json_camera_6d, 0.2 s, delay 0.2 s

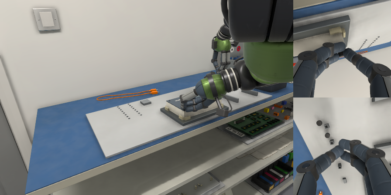R 337 -127 828, 7 93 36, 33 32 -89, 0, tips 0 -6 145, 12 3 146, -12 3 146. L 130 27 571, -42 46 78, -90 -11 -42, 1, tips 0 10 145, 12 -3 145, -12 -12 148. Base. Camera 308, -7 -93 -36
{"right": {"position": [0.337, -0.127, 0.828], "rotation": [0.940, -0.183, 0.289, 0.334, 0.319, -0.887], "gripper": 0.000, "thumb": [0.000, -0.006, 0.145], "index": [0.012, 0.003, 0.146], "middle": [-0.012, 0.003, 0.146]}, "left": {"position": [0.130, 0.027, 0.571], "rotation": [0.111, 0.882, -0.457, -0.899, -0.107, -0.425], "gripper": 0.001, "thumb": [0.000, 0.010, 0.145], "index": [0.012, -0.003, 0.145], "middle": [-0.012, -0.012, 0.148]}, "base": [0.000, 0.000, 0.000]}

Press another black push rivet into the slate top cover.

{"right": {"position": [0.337, -0.127, 0.828], "rotation": [0.940, -0.183, 0.289, 0.334, 0.319, -0.887], "gripper": 0.000, "thumb": [0.000, -0.004, 0.144], "index": [0.012, 0.002, 0.146], "middle": [-0.012, 0.002, 0.146]}, "left": {"position": [0.130, 0.026, 0.571], "rotation": [0.111, 0.882, -0.457, -0.899, -0.107, -0.425], "gripper": 0.014, "thumb": [0.000, 0.014, 0.145], "index": [0.012, -0.017, 0.146], "middle": [-0.012, -0.016, 0.147]}, "base": [0.000, 0.000, 0.000]}
